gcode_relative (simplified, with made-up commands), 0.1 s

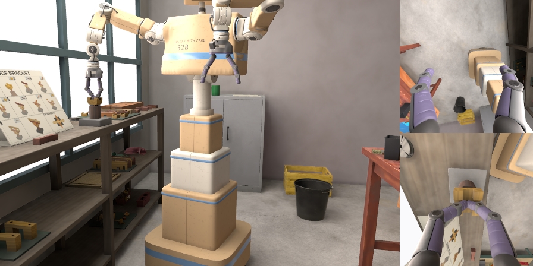R 305 -469 966, 0 -1 -100, -22 97 -1, 0, tips 0 -4 143, 0 5 145. L 410 274 1066, 0 0 -100, 0 -100 0, 126, tips 0 75 146, 0 -74 147. Base. Camera 1616 779 1078, -89 -43 -17, -44 90 1

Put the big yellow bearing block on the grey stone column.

T1 G91 G1 X0.1 Y-0.1 Z-2.5
